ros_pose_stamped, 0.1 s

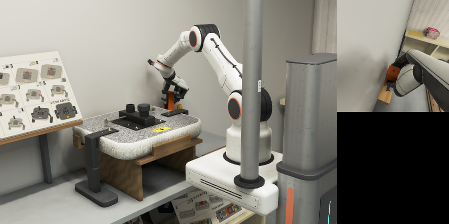R 832 -338 236, 41 -1 -91, -1 -100 0, 35, tips 21 38 176, 33 94 178, 9 95 178, -14 59 80, -31 59 73. Base. Camera -692 1026 748, 72 -64 -27, -67 -74 -3
pose: {position: {x: 0.8318, y: -0.3379, z: 0.2363}, orientation: {x: 0.978, y: -0.003, z: 0.207, w: 0.002}}
gripper: {position: 0.0354}
thumb: {thumb_x: 0.0212, thumb_y: 0.0378, thumb_z: 0.1763}
index: {index_x: 0.0334, index_y: 0.0943, index_z: 0.1781}
middle: {middle_x: 0.0091, middle_y: 0.0947, middle_z: 0.1777}
ring: {ring_x: -0.0139, ring_y: 0.0591, ring_z: 0.0801}
little: {little_x: -0.0310, little_y: 0.0592, little_z: 0.0725}
base: {forward: 0.0000, left: 0.0000, turn_left: 0.000}

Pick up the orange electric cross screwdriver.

pose: {position: {x: 0.8237, y: -0.3313, z: 0.2638}, orientation: {x: 0.978, y: 0.006, z: 0.207, w: 0.000}}
gripper: {position: 0.0205}
thumb: {thumb_x: 0.0254, thumb_y: 0.0769, thumb_z: 0.1623}
index: {index_x: 0.0307, index_y: 0.0734, index_z: 0.1719}
middle: {middle_x: 0.0082, middle_y: 0.0757, middle_z: 0.1697}
ring: {ring_x: -0.0147, ring_y: 0.0604, ring_z: 0.0792}
little: {little_x: -0.0305, little_y: 0.0592, little_z: 0.0723}
base: {forward: 0.0001, left: -0.0001, turn_left: 0.000}
